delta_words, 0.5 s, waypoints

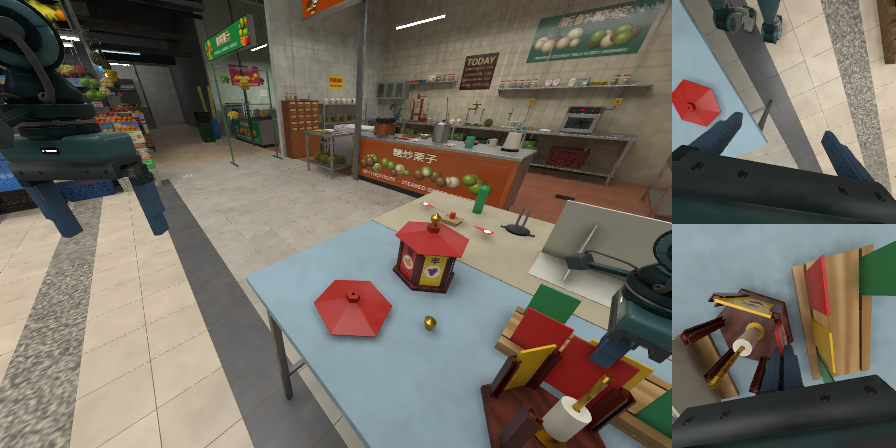R 428 359 212, -1 100 1, 76 0 65, 3. L -311 155 274, 0 100 -1, -100 0 -5, 110. Base. Camera 528, 0 48 88, 100 0 0

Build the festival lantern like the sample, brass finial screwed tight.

R down 36 tipaway 0 close 3 L right 0 B500500500
